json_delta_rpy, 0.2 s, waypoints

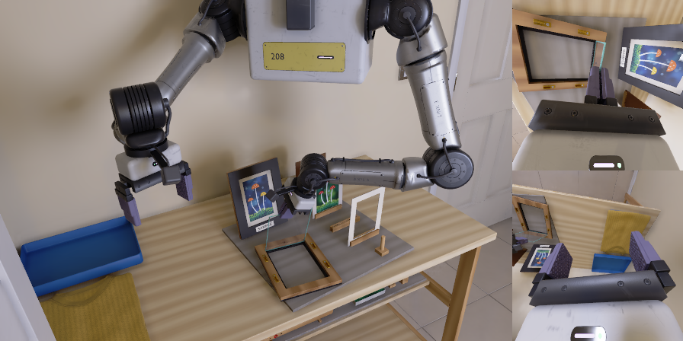R 590 -124 479, 2 3 -100, 90 -44 1, 94. L 160 -35 189, -4 -47 -88, -74 -58 35, 1. Base. Camera 1076 270 854, -81 -34 -47, -36 93 -7

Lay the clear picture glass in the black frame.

{"right": {"position": {"x": 0.1, "y": -0.1, "z": 0.3}}, "left": {"position": {"x": 0.0, "y": 0.2, "z": 0.3}, "grip": 0.30}, "base": {"forward": -0.1, "left": 0.1, "turn_left": 0.0}}
